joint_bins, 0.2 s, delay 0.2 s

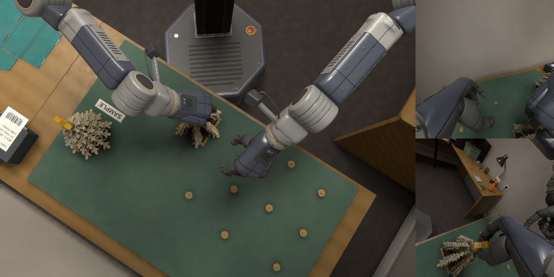R joints 46 53 -82 85 81 -71 -55, 463 -95 261, 1 -1 -100, 7 100 -1, 13, tips 14 29 124, 24 53 126, 6 62 126, -10 40 66, -21 39 59. L joints 25 71 -89 70 84 -40 20, 589 -24 326, -16 -40 -90, -89 46 -4, 30, tips 15 -16 125, 15 -78 126, 6 -44 74, -10 -40 66, -21 -39 60. Torso joints 823. Base. Camera 651 -78 1173, -12 1 -99, 7 100 0

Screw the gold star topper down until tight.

136 103 121 154 47 121 227 0 129 138 123 127 123 125 128 123 125 128 128 127 128 128 127 128 128 128 128 128 128 128 81 128 128 128 128 128 128 128 128 128 128 128 128 128 128 128 128 128 128 128
